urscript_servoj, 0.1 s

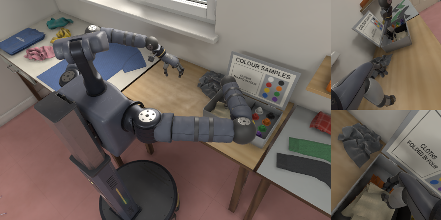R joints 86 63 -97 101 69 -64 48, 542 -321 56, -25 1 -97, 97 -6 -25, 1, tips 16 42 122, 24 57 125, 7 57 125, -10 43 56, -22 42 51. L joints 102 33 -108 99 100 -40 -2, 538 29 132, -1 0 -100, -44 90 0, 61, tips 15 -9 124, 24 -84 125, 6 -85 125, -10 -40 66, -21 -39 60. Torso joints 603. Base. Camera -259 -649 1006, 47 47 -75, 61 -79 -11
servoj([1.4926, 1.0941, -1.6915, 1.7660, 1.2019, -1.1091, 0.8321]) # right
rq_move(254) # right
set_thumb([0.016, 0.042, 0.122]) # right
set_index([0.024, 0.057, 0.125]) # right
set_middle([0.007, 0.057, 0.125]) # right
set_ring([-0.010, 0.043, 0.056]) # right
set_little([-0.022, 0.042, 0.051]) # right
servoj([1.7751, 0.5815, -1.8913, 1.7217, 1.7408, -0.6983, -0.0349]) # left
rq_move(94) # left
set_thumb([0.015, -0.009, 0.124]) # left
set_index([0.024, -0.084, 0.125]) # left
set_middle([0.006, -0.085, 0.125]) # left
set_ring([-0.010, -0.040, 0.066]) # left
set_little([-0.021, -0.039, 0.060]) # left
set_torso([0.603])
set_base([0.000, 0.000, 0.0000])

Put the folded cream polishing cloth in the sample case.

servoj([1.4930, 1.0925, -1.6902, 1.7817, 1.1926, -1.1192, 0.8586]) # right
rq_move(255) # right
set_thumb([0.017, 0.056, 0.116]) # right
set_index([0.022, 0.049, 0.121]) # right
set_middle([0.006, 0.048, 0.120]) # right
set_ring([-0.010, 0.043, 0.055]) # right
set_little([-0.021, 0.042, 0.051]) # right
rq_move(93) # left
set_middle([0.006, -0.084, 0.125]) # left
set_ring([-0.010, -0.040, 0.065]) # left
set_base([0.000, 0.000, 0.0003])
